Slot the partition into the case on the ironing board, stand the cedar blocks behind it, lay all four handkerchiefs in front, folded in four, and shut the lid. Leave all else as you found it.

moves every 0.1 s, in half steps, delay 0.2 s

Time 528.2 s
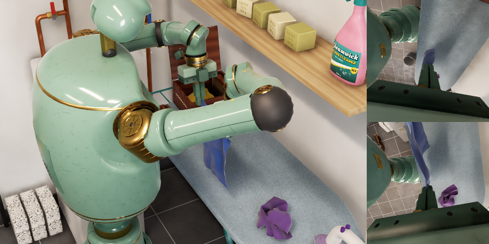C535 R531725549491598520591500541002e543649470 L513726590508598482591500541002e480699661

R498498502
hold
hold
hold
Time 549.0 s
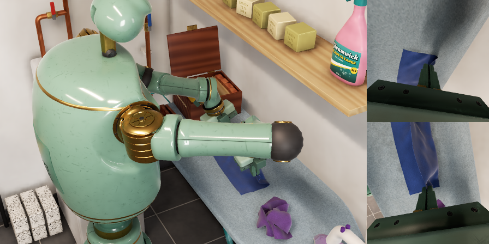C535 R554770559515594530590475536002e554680482 L537771603539592504583463543002e465737648

R478524491500502492500 L482524492506508490500e476504511
R482524492498502492500 L486522492504508492500e484496514
R488524494498502492500 L490522496504508492500e488494514
R490524496500502494500 L492520496504508492500e490494514
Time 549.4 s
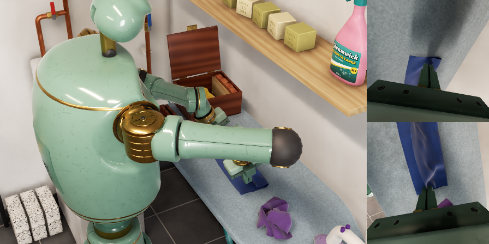C535 R549775556521593529589470534002e554684482 L533777601546589506582455536002e459740649

R492520498500502494500 L494518496504508492500e492494512
R494512498500502496500 L496510496e496496506
hold
hold
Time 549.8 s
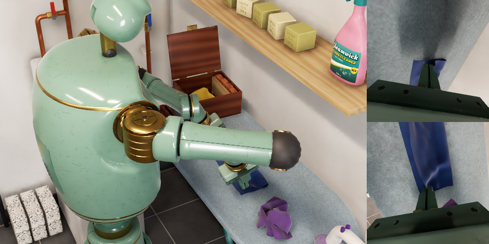C535 R547780556525593528588466533002e554688484 L532781600551586505581450530002e457738652

hold
R498498498 L494500500
R498498498500500500510 L492500498500500500510e504492506
R498498498500500500508 L492498496500500500508e510486510
R498498500500500500518 L496496498500500500510e512484510
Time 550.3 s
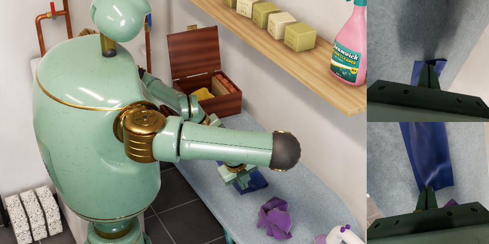C535 R546780555526593528588466532002e554689484 L531781600551586505581450530002e456738653

R498496500 L498494498e510486508
L496494498e510488506
R494496496 L486492494498500504500
R490496494498500502500 L478488489496500508504
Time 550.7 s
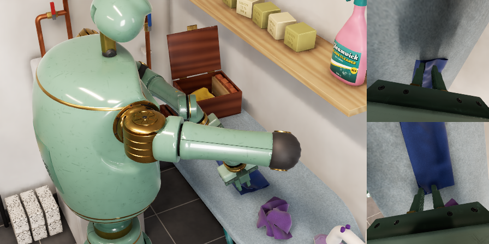C535 R546780555526593528588466532020e554689484 L531780600551586505581450530020e458735655

R488494494 L476484489496496510500
R488494496500500502503e500492502 L480480489496494512500
R488494494500500502500 L486474490496490514500
R486494494498500504500 L490470492496488514505
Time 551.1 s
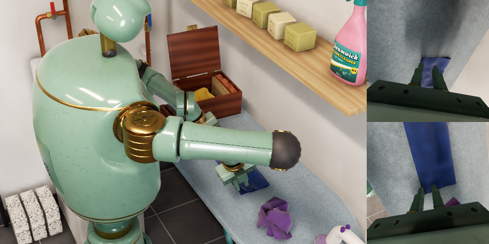C535 R544779554525593527589467533020e554688484 L526778598546589504583455533024e459734655

R488492492498500504500 L496470494496484514500
R492488494498500504500 L500474494494482514504
R494484492498500506500 L508480494494478512500
R494482494496500506500 L516484496496476508503
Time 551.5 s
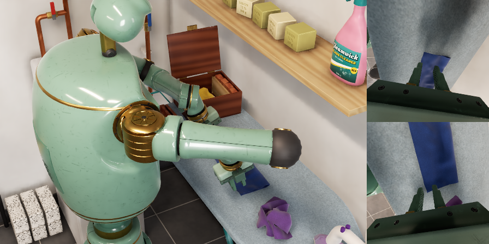C535 R542777553522594526589469533023e554687484 L525771596537593505583465542033e464732654

R496480494496500506500 L522488495496474508500
R496480494496500508500 L522486495494472508505
R496478492496500508500 L522486495494470510500e532488481
R496478490496500508500 L524486495494468510504e531486479
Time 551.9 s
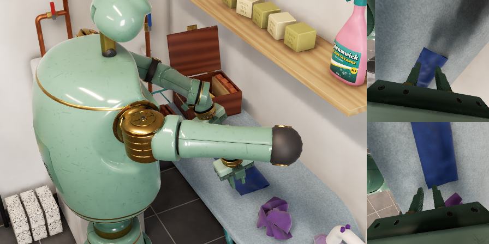C535 R541773552518595524591474534023e554683482 L528768595529595508576472558041e471729651

R500480488500498506500 L524486493494468510500e532482481
R504482486504496506500 L526486493492468508505e532480481
R508484484506496506500 L526494491492466508500e529486479
R508484484506496506500e489498452 L528500487492466508505
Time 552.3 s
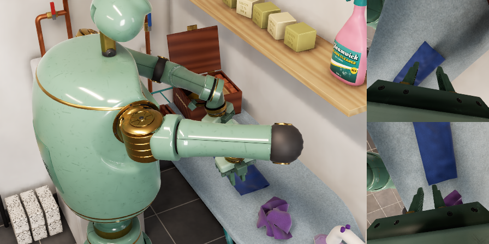C535 R540769550513596524592479535023e553679479 L533765594520598509562480576050e478726646

R508482484506496506500e487502450 L530504487492466508500
R506482484506496506500e485506450 L530504487492466508505
R506484484506496506500e483508454 L528506487492466508500
R506484484508496506503 L528504485492466506505
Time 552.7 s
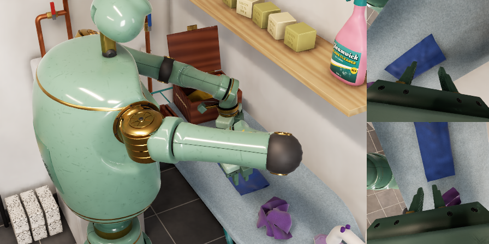C535 R542766546508596529591482536023e551679470 L540766592512599507541488590060e484724641

R506484484508496506500 L528504485492468506500
R506484484506496506500 L528504487492470506504
R508484486506496506500 L526506491492470506500
R508484488506496504500e483506466 L522512493494470506500
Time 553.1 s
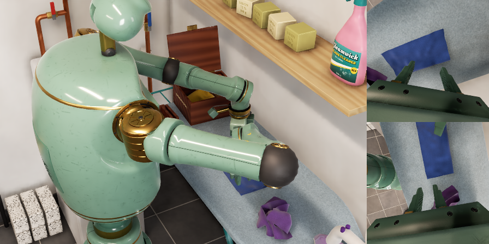C535 R544762543503594534591484538026e547679460 L546767589505600504519495598069e488721635

R504486488506496504500 L520514493496472508500
R504488486504496506500 L518516494498474508505
R506486488504496504500 L518514496498476506500
R504488490504498504500 L516514498498478506500
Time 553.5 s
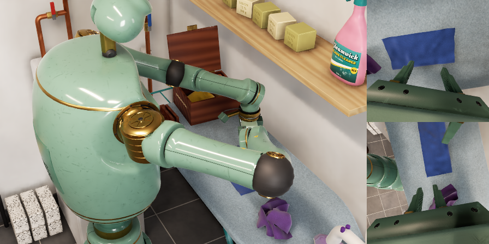C535 R545759540499593538590485540026e544680453 L551770588498600501497499600074e492721630

R504488490504498504500 L516512498498480506500
R504490490504498504500 L514512496498480506504
R504490490504498504500 L514512496498480506500
R504490492504498504500 L514512496498482504500
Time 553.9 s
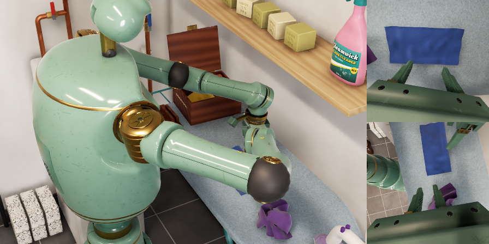C535 R546757537495591541590486542026e541679449 L554773587493600499481500598078e495719624

R502490492 L512512496498484504500
R502492492502498502500 L510510498498484504500
R502494496502498502500 L506504498
R500498498 L502500500500496500503
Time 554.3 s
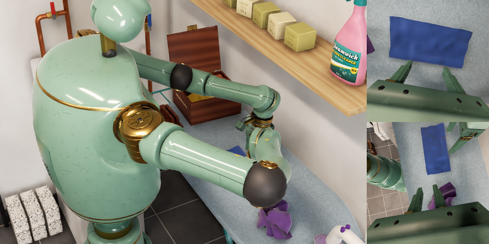C535 R547755536492590543590487542026e539680446 L557776586489599496468500595078e497718619

hold
hold
hold
hold
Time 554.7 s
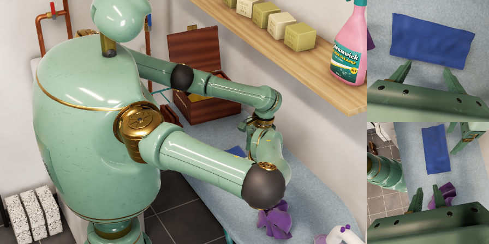C535 R547754535491590543589488543026e538680445 L558776586489599495465501594081e497718618

L500506500
L500512500
L498516500
L498518500
L498520500
L500520500
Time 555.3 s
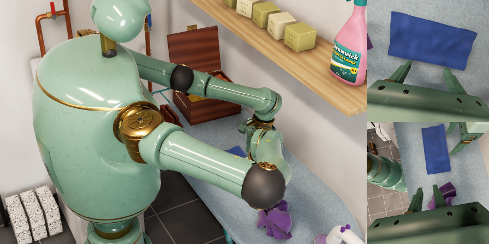C535 R547754535491590543589488543026e538680445 L558778586489599495465500594081e497718617

L500518500
L500514500
hold
L498500500500500500497
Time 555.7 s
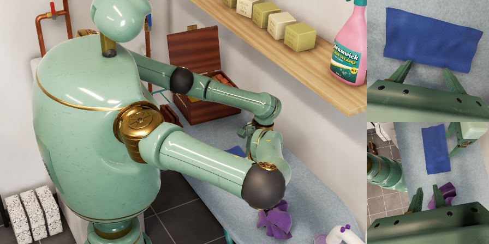C535 R547754535491590543589488543026e538680445 L557782586489599495465500594081e497720615

hold
hold
L500500500
hold
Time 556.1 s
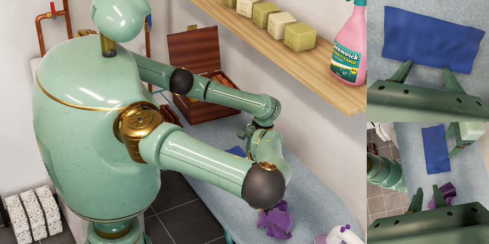C535 R547754535491590543589488543026e538680445 L557783586489599495465500594078e496720615

hold
L500498500500500500503
hold
L498500500500500500497
L498500500
hold
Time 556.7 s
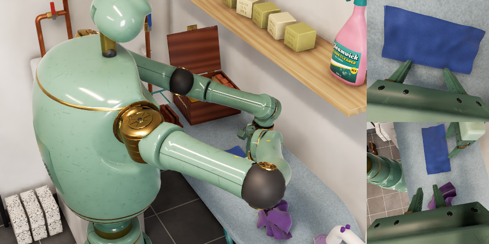C535 R547754535491590543589488543026e538680445 L558783586489599495465500594081e497720615

L500500500
L500502500
L498502500
L498502500500498500503
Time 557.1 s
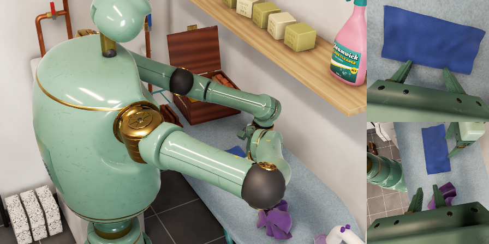C535 R547754535491590543589488543026e538680445 L558784586489599495465500594078e497720615

L498502500500498500490
hold
L500502498
L500502500
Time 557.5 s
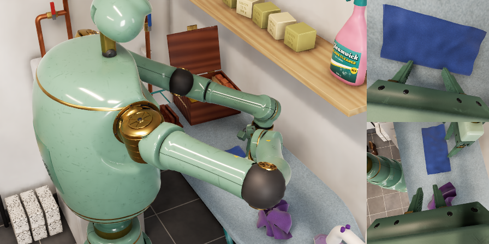C535 R547754535491590543589488543026e538680445 L557784586489599495464500593068e496720615

L498502500500500500490
L498502500498500500490
L498502498498500500497
hold
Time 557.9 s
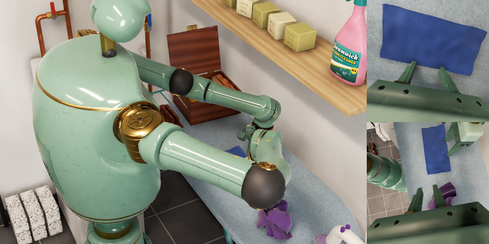C535 R547754535491590543589488543026e538680445 L557785586489599495464500593058e496720614

L500502498
hold
L500500498500502500490
L500500498500502500490
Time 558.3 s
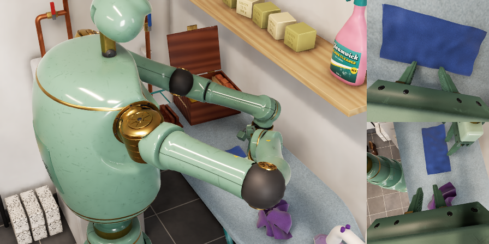C535 R547754535491590543589488543026e538680445 L557785586489599495464500593055e496720615

L500500498498500500496
L500502498
hold
hold
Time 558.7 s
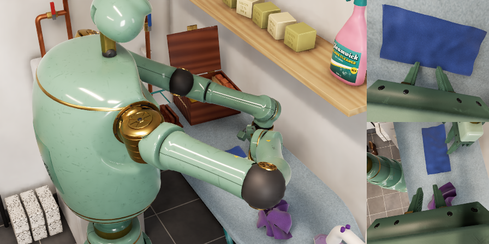C535 R547754535491590543589488543026e538680445 L557785586488599495464501593042e496720614

L500500500500500500490
L500500500500500500490
L500500500500500498497
hold
L498502500
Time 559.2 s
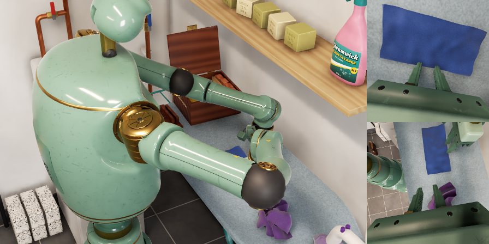C535 R547754535491590543589488543026e538680445 L557785586488599495464500593032e497720614

hold
L498502500500500502490
L498504500500500502490
L500502498498500500496
